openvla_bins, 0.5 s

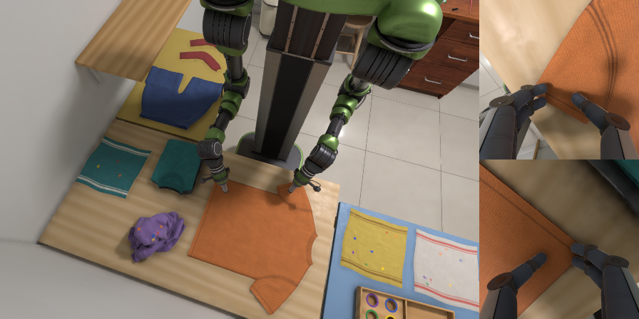R -85 108 1104, -1 40 92, -46 -82 35, 37, tips 0 -28 145, 12 26 147, -12 26 147. L 257 120 1103, -1 40 92, -74 61 -28, 36, tips 0 27 146, 12 -26 147, -12 -26 147. Base. Camera 1081, 1 -40 -91

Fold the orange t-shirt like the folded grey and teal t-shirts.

128 130 131 128 128 128 75 128 128 128 128 128 128 128 128 128 128 129 131 128 128 128 75 128 128 128 128 128 128 128 128 128 128 128 128
